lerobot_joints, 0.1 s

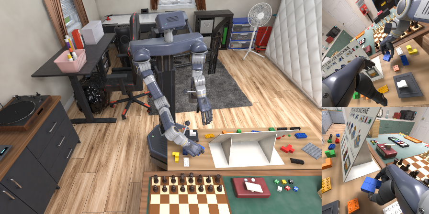R joints -18 53 30 41 21 -75 -30, 626 20 72, -28 42 -86, 83 56 0, 25, tips 15 19 124, 15 73 126, 6 45 63, -10 42 56, -22 41 51. L joints -24 30 4 113 -14 -107 11, 474 90 196, 0 0 -100, -100 0 0, 96, tips 15 12 123, 21 -106 124, 4 -106 125, -13 -107 122, -28 -104 102. Torso joints 560. Base. Camera 1274 -323 1021, -76 14 -64, 23 97 -5
{"right_j1.pos": -18.4, "right_j2.pos": 53.0, "right_j3.pos": 29.8, "right_j4.pos": 41.2, "right_j5.pos": 20.6, "right_j6.pos": -74.6, "right_j7.pos": -30.4, "right_grip.pos": 26, "right_thumb_x.pos": 14.9, "right_thumb_y.pos": 19.2, "right_thumb_z.pos": 124.4, "right_index_x.pos": 14.9, "right_index_y.pos": 72.8, "right_index_z.pos": 125.6, "right_middle_x.pos": 6.1, "right_middle_y.pos": 45.4, "right_middle_z.pos": 62.7, "right_ring_x.pos": -10.4, "right_ring_y.pos": 42.3, "right_ring_z.pos": 56.2, "right_little_x.pos": -21.8, "right_little_y.pos": 41.3, "right_little_z.pos": 51.2, "left_j1.pos": -23.8, "left_j2.pos": 30.4, "left_j3.pos": 3.8, "left_j4.pos": 113.1, "left_j5.pos": -14.5, "left_j6.pos": -107.3, "left_j7.pos": 11.1, "left_grip.pos": 100, "left_thumb_x.pos": 15.0, "left_thumb_y.pos": 12.0, "left_thumb_z.pos": 123.1, "left_index_x.pos": 21.1, "left_index_y.pos": -105.7, "left_index_z.pos": 124.2, "left_middle_x.pos": 4.0, "left_middle_y.pos": -106.2, "left_middle_z.pos": 125.3, "left_ring_x.pos": -12.6, "left_ring_y.pos": -106.9, "left_ring_z.pos": 121.5, "left_little_x.pos": -28.2, "left_little_y.pos": -104.4, "left_little_z.pos": 102.2, "t1.pos": 559.9, "forward.pos": 0.0, "left.pos": 0.0, "turn_left.pos": 0.0}

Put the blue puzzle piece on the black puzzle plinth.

{"right_j1.pos": -20.0, "right_j2.pos": 51.1, "right_j3.pos": 29.1, "right_j4.pos": 45.7, "right_j5.pos": 20.2, "right_j6.pos": -75.0, "right_j7.pos": -30.9, "right_grip.pos": 10, "right_thumb_x.pos": 15.4, "right_thumb_y.pos": 31.0, "right_thumb_z.pos": 122.5, "right_index_x.pos": 16.3, "right_index_y.pos": 60.4, "right_index_z.pos": 123.5, "right_middle_x.pos": 6.1, "right_middle_y.pos": 45.5, "right_middle_z.pos": 62.6, "right_ring_x.pos": -10.7, "right_ring_y.pos": 42.6, "right_ring_z.pos": 55.8, "right_little_x.pos": -21.4, "right_little_y.pos": 41.3, "right_little_z.pos": 51.2, "left_j1.pos": -22.5, "left_j2.pos": 28.6, "left_j3.pos": 4.5, "left_j4.pos": 115.4, "left_j5.pos": -13.4, "left_j6.pos": -107.6, "left_j7.pos": 9.5, "left_grip.pos": 100, "left_thumb_x.pos": 15.0, "left_thumb_y.pos": 12.0, "left_thumb_z.pos": 123.1, "left_index_x.pos": 21.1, "left_index_y.pos": -105.7, "left_index_z.pos": 124.2, "left_middle_x.pos": 4.0, "left_middle_y.pos": -106.2, "left_middle_z.pos": 125.3, "left_ring_x.pos": -12.6, "left_ring_y.pos": -106.9, "left_ring_z.pos": 121.5, "left_little_x.pos": -28.2, "left_little_y.pos": -104.4, "left_little_z.pos": 102.2, "t1.pos": 559.9, "forward.pos": 0.0, "left.pos": 0.1, "turn_left.pos": 0.0}
